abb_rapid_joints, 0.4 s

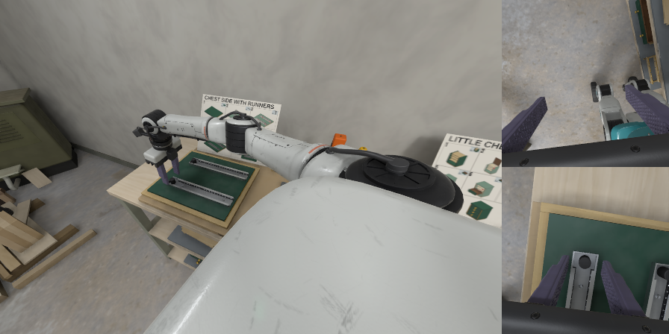R joints 76 28 -75 42 -105 77 3, 666 -320 866, 17 2 -99, 17 -99 1, 53. L joints 120 58 -84 119 -59 109 -112, 330 240 1146, 0 0 -100, 0 -100 0, 128. Torso joints 382. Base. Head -58 41. Camera 115 -71 1359, 40 -64 -66, -85 -53 0
T_ROB_R: MoveAbsJ [76.3,28.2,-75.0,41.7,-105.2,76.7,2.6], vmax, fine, tool0;
T_ROB_R: g_MoveTo 53.0;
T_ROB_L: MoveAbsJ [119.9,57.7,-83.6,119.2,-59.3,108.6,-112.4], vmax, fine, tool0;
T_ROB_L: g_MoveTo 128.0;
Set_torso [381.6];
Set_base [0.0,0.0,0.0];
Set_head [-57.9,41.2];

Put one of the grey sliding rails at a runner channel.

T_ROB_R: MoveAbsJ [74.7,42.8,-74.5,65.3,-104.2,81.6,11.3], vmax, fine, tool0;
